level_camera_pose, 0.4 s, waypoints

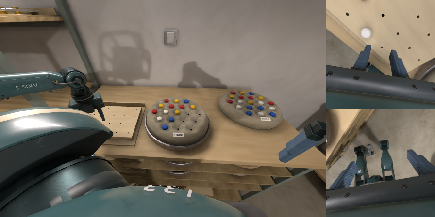R 288 206 68, 0 100 0, 80 0 -59, 110. L -309 368 354, 0 100 0, 86 1 51, 42. Base. Head 36 40. Camera 478, 0 64 77, 100 0 0
R572552267500600500580500441110 L423592338500600500586501551042 B500500500 E500500

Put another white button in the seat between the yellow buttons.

L412601335499600500586501551042
